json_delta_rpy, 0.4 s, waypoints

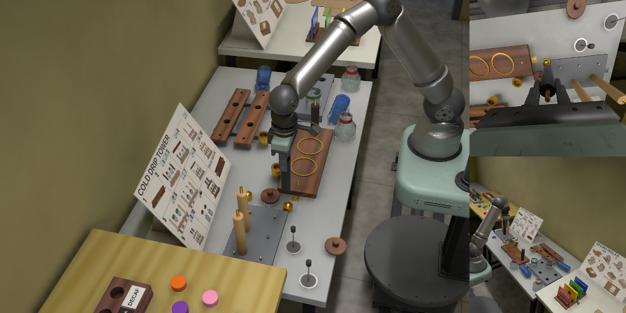R 451 307 204, 0 0 -100, 2 100 0, 28. Camera 178 1348 1217, 28 -69 -67, -95 -30 -8

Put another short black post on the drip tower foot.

{"arm": {"position": {"x": -14.7, "y": -96.0, "z": -3.1}, "rotation": {"roll": 0.0, "pitch": -0.1, "yaw": 15.2}, "grip": 0.00}}
